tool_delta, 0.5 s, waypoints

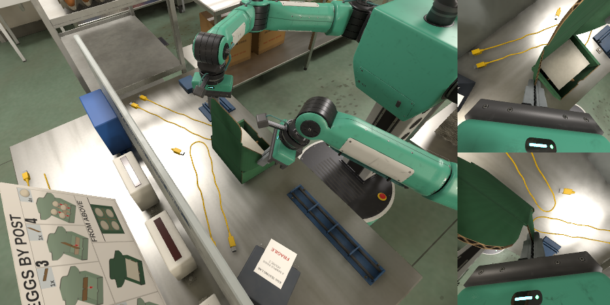R -56 575 587, -2 100 -2, -99 -2 14, 3. L 82 580 395, -44 89 10, 26 1 97, 2. Base. Camera 726, -2 81 59, 100 2 0

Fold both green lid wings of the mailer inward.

R497466509490517563502 L495540510536516448502 B500500500
